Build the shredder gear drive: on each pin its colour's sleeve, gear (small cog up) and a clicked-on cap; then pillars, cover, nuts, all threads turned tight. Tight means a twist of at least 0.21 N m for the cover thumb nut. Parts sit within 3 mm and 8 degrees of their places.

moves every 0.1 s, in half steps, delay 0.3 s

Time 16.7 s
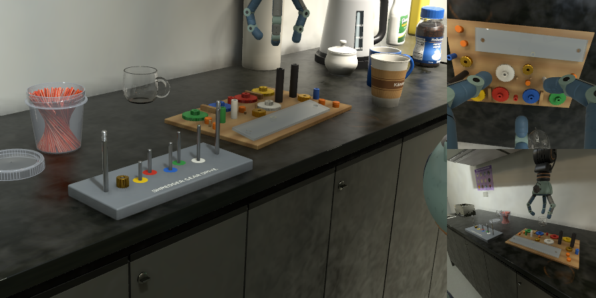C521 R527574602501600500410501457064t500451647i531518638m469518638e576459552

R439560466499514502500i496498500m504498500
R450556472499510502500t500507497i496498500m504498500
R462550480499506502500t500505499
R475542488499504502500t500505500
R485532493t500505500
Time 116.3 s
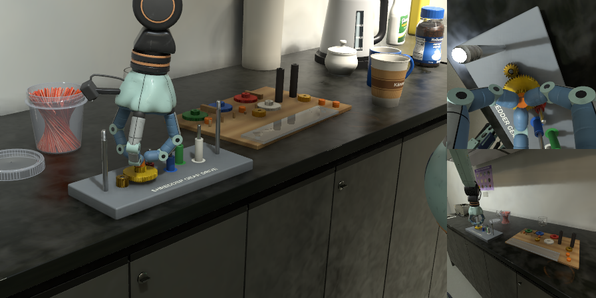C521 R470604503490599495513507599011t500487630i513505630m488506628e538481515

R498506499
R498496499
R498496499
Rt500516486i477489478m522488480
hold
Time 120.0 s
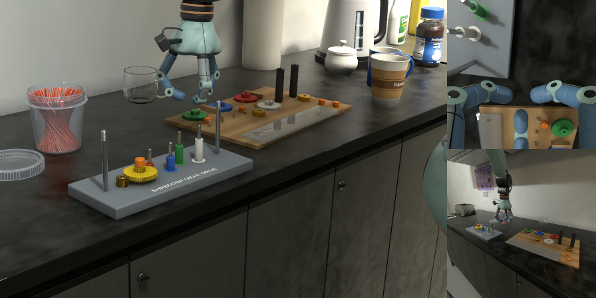C521 R489593556497600494458504591026t500479632i519510632m482510632e552471540

R531502587504466499500
R533502588504464499500
R534504591504464499500
R534506593504466499500
R533508594504468499500
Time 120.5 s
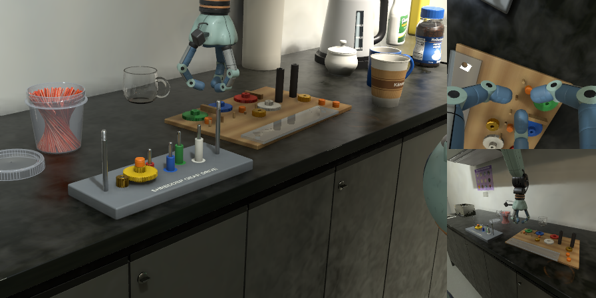C521 R498594580499600496430502572026t500479632i519510632m482510632e555473550

R534508593504470499500
R535510593503470499500
R534512593502474501500
R531516587504478501500
R529518581504482501500
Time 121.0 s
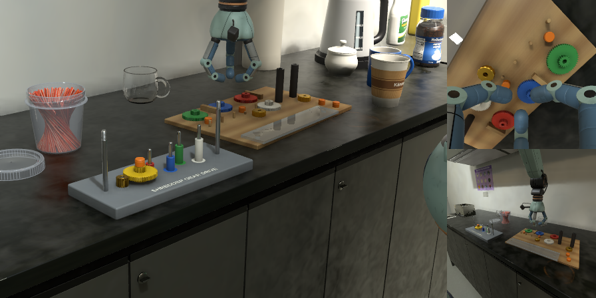C521 R507596606500600498412501547026t500479632i519510632m482510632e559478562

R524520569502488501500
R519524552503494499500
R512524533
R507520517
R502514507500500500500
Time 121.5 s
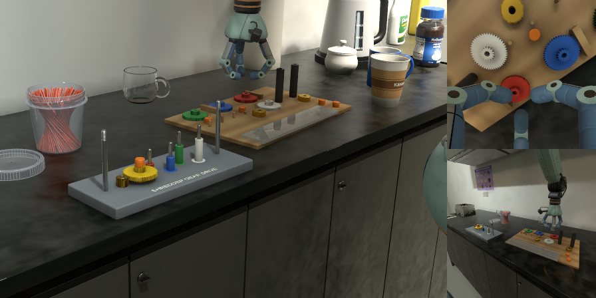C521 R515601628500600499405500531026t500479632i519510632m482510632e562487573

hold
hold
R500500500
hold
R500504500
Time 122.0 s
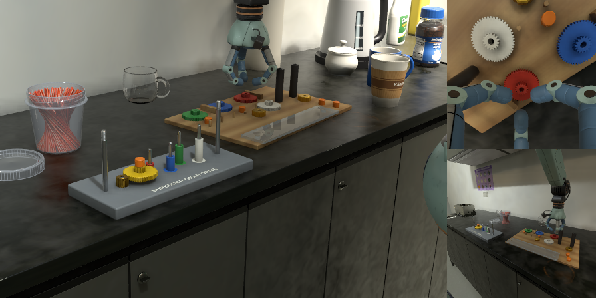C521 R516605631500600500405500530026t500479632i519510632m482510632e561491576

R500512500
R500520500
R500524500
R500524500
R500522500
R499514502
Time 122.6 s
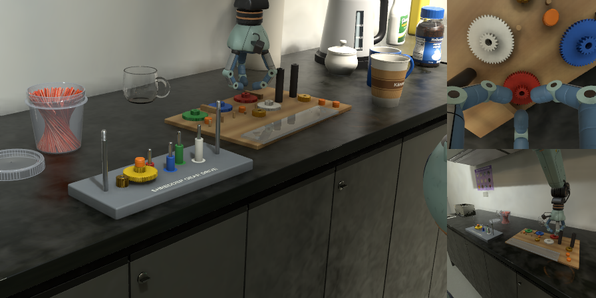C521 R516608631500600500405500530026t500479632i519510632m482510632e561493577

R500508500
R500506500
hold
hold
hold
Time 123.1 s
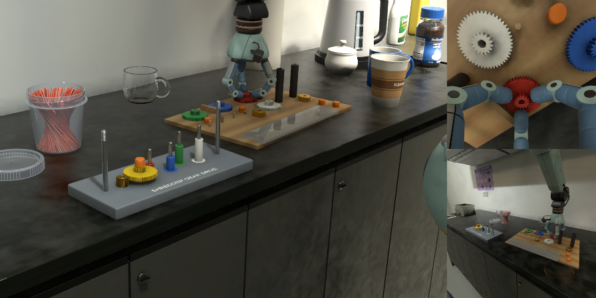C521 R516612631500600500405500530026t500479632i519510632m482510632e560495578

Rt500505500i496498500m504498500
hold
Rt500505500i496498500m504498500
Rt500504500i496498500m504498500
Rt500503500i496498500m504498500
Rt500501500i498499500m504498500
Ri498499499m502499499
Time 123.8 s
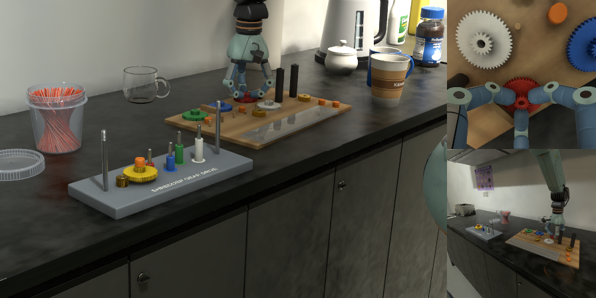C521 R516612631500600500405500530017t500484632i515508632m485508633e560496578

Rt500502498i496498497m504498497
Ri495498496m504498496
Ri496498497m503498497
Rm502499498
hold
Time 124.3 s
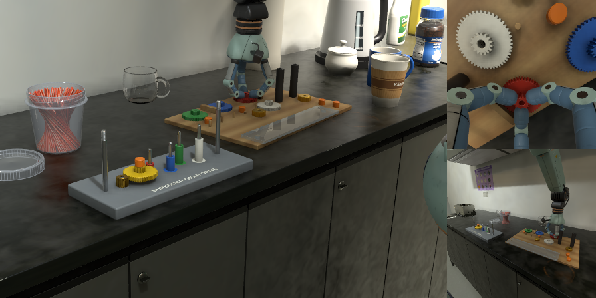C521 R516612631500600500405500530013t500485633i513507633m488507633e560496578

R500496500
R500488500
R498478493500498500500
R493466481500496500500
R487462462500492500500
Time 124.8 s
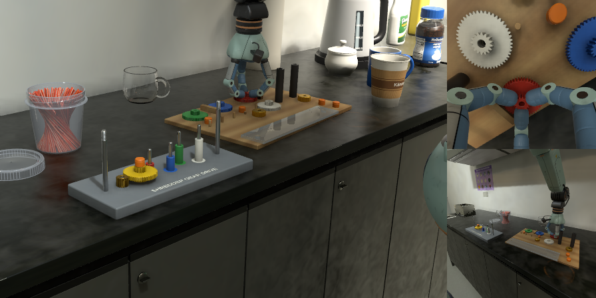C521 R516612631500600500405500530013t500486632i513507632m488507632e560496578

R479466441500484500500
R474470424500476500500
R468474414500470500500
R467478412498466499500
R468482414498466499500
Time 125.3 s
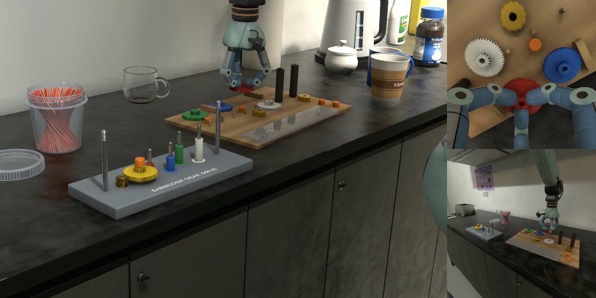C521 R513603621500600500402500521013t500486632i513507632m488507632e560487572

R471484419500466500500
R472486424500464500500
R473488426498464499500
R474490429498466499500
R474492429500464500500
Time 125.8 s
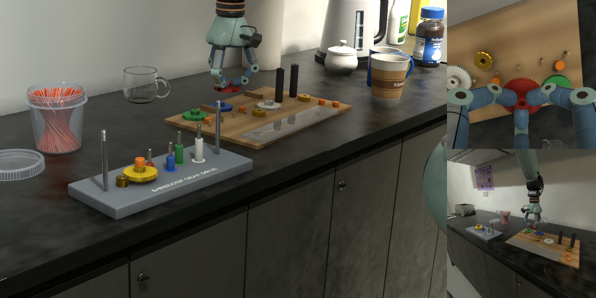C521 R504598598500600501401500489013t500486632i513507632m488507632e557477560

R474490429500464500500
R474490429498464499500
R474492431498464499500
R475492433500466500500m502497499
R476492431500466500500
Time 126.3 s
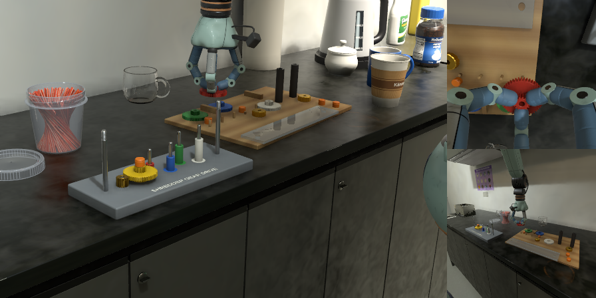C521 R497595578500600500410500456013t500486632i513507632m488507632e555473550

R476492431498466499500
R474492429498464499500
R472492428499464502500
R472492424499464502500i498497499m504499498
R472492422500466500500
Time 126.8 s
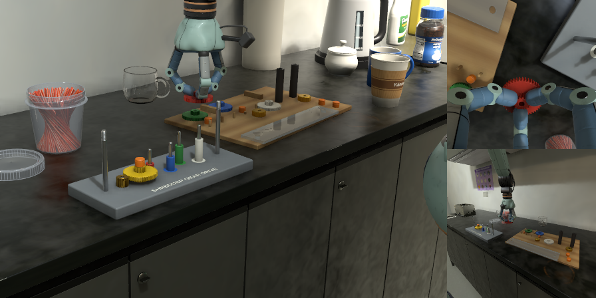C521 R490593559501600500430500429013t500486632i513507632m487506632e552471541

R470494417500464500500
R469496413498466499500
R466496409498468499500
R467500412500470500500i496499497m502498498
R470504417500474500500
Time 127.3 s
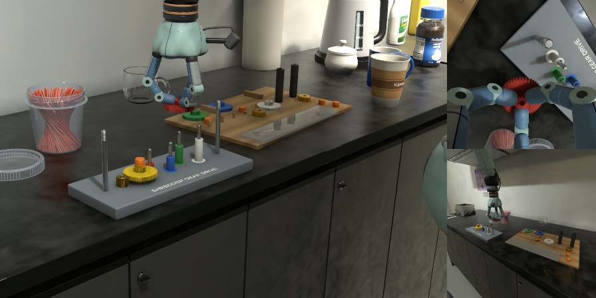C521 R483591537500600500458500409013t500486632i514506633m488507632e549471531

R474510429499484502500
R480516445499492502500m502498498
R487518462
R492518481
R496514492
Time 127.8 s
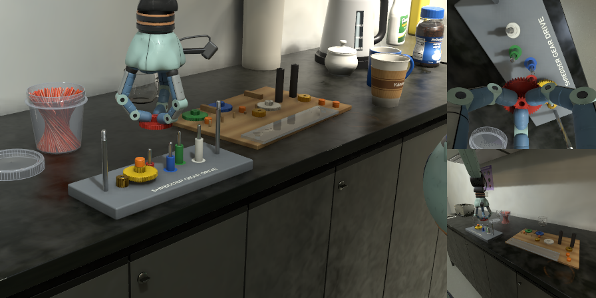C521 R475592515500600501479501402012t500486632i513507632m488506632e544474521

hold
hold
hold
R500504500
R500510500
R500514500
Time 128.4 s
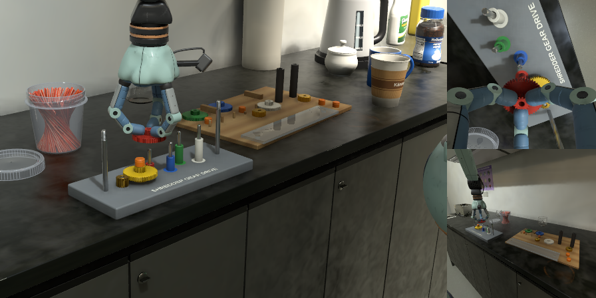C521 R473595511500600500480500402012t500486632i513507632m488506632e541477518

R500514500
R500512500
R500510500
R500510500
R500512500
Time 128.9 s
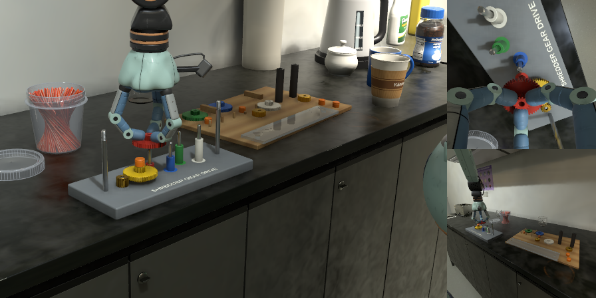C521 R473598511500600500480500402012t500486632i513507632m488506632e540479518

R500512500t500503498i498498499
R500512500
R500514500
R500518500
R500518500
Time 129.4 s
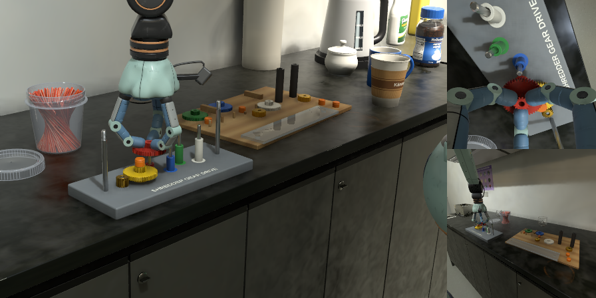C521 R473601511500600500480500402012t500486632i513507632m488506632e539480518

R500516500
R500510500
R500506500
hold
hold
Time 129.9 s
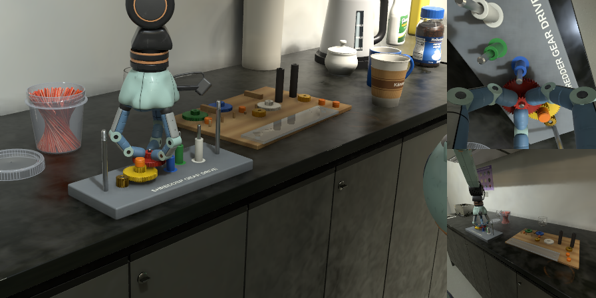C521 R473606511500600500480500402012t500486632i513506632m488506632e537483518

Rt500502499m502498499
Rt500501500i499499500m501499500
Rt500499500i501501500m499501500
Rt500497500i503502500m497502500
Rt500496500i503502500
hold
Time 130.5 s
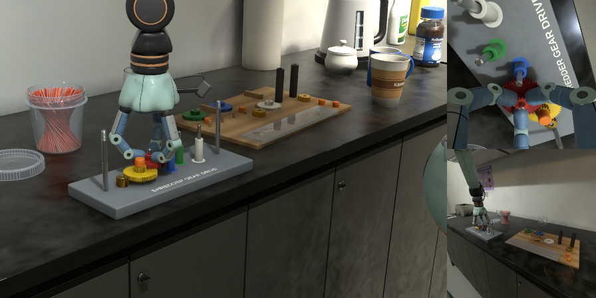C521 R473606511500600500480500402013t500486632i513506632m488506632e537483518

hold
Ri502501501
Rm499500500
hold
R500498500
R500488500
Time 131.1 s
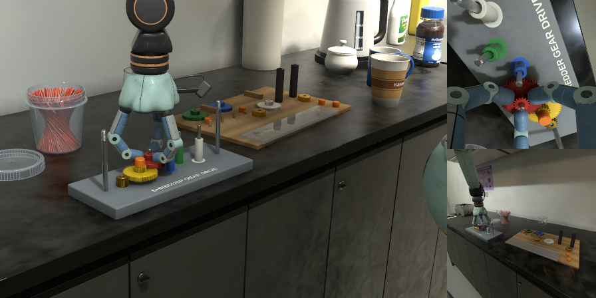C521 R473606511500600500480500402020t500482632i516508632m485508632e537483518

R500476500
R502458501m499501500
R505442504i500501500m499501501
R517428520t500499501
R532426538
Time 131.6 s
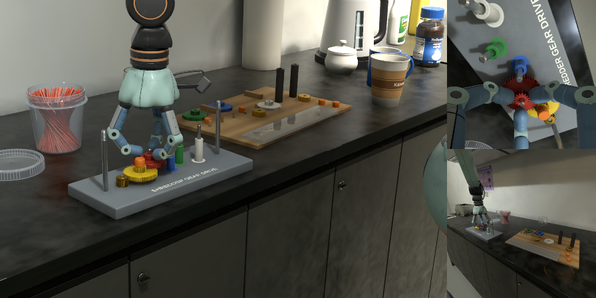C521 R473603511500600500480500402021t500482632i517509632m484508632e538481518

R546442554498502499500m500501500
R558458569501504498500
R564478575501504498500
R566490578
R567498580500504500500
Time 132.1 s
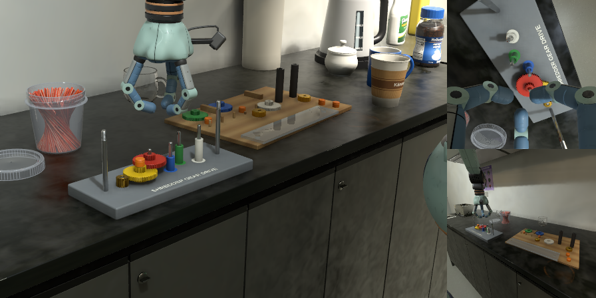C521 R480586519499600500479499402023t500481633i517510632m483509633e549469522

R569504581
R566510578501504498500
R566514578501504498500
R567516580503504499500
R567516580503504499500
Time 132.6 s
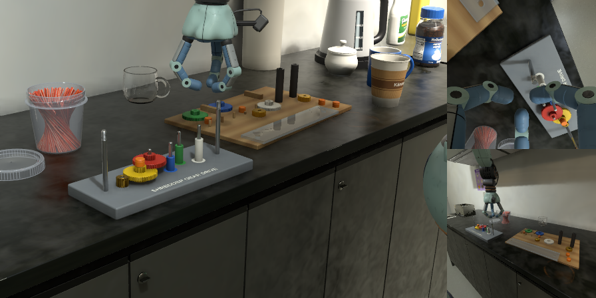C521 R498583540499600499476499403023t500481633i517510632m483510632e561460531

R567518578501506498500
R566518578
R565518579503504499500
R567518578503504499500
R566518576502504501500
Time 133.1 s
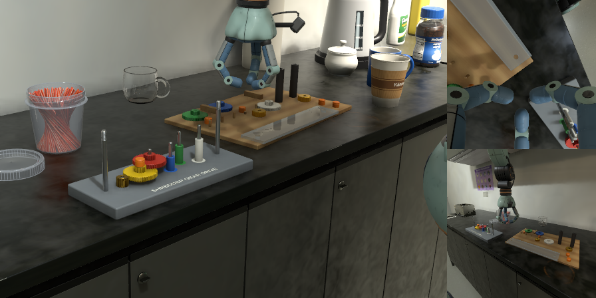C521 R516587562500600499471499404023t500481633i517510632m483510632e569458540

R564518575500504500500
R566518578501504498500
R565518579503504499500
R567520580503504499500
R566520578503504499500
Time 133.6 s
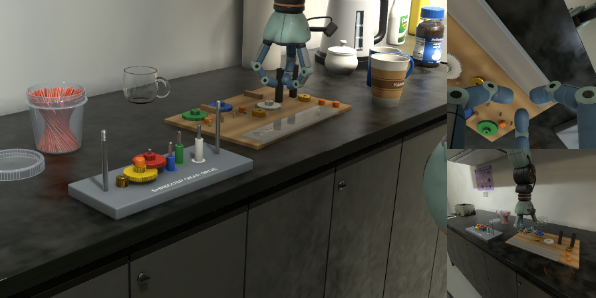C521 R534592583499600499468499405023t500481633i517510632m483510632e574459550

R564522577
R562522574500504500500
R560522569
R552522561
R542522551
